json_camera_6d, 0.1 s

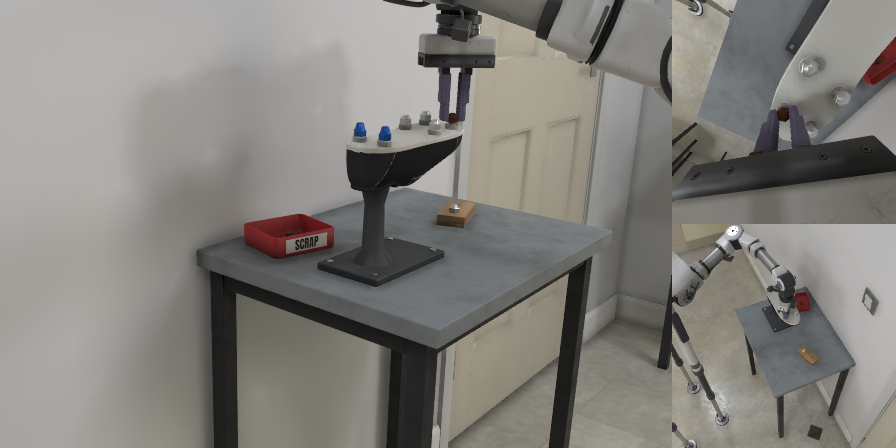R 184 -175 1233, -2 96 30, -99 2 -13, 16. Base. Camera 392, 3 -96 -28
{"arm": {"position": [0.184, -0.175, 1.233], "rotation": [0.132, 0.296, -0.946, -0.991, 0.017, -0.134], "gripper": 0.016}, "base": [0.000, 0.000, 0.000]}

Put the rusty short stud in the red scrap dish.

{"arm": {"position": [0.185, -0.174, 1.232], "rotation": [0.575, 0.249, -0.779, -0.818, 0.146, -0.557], "gripper": 0.009}, "base": [0.000, 0.000, 0.000]}
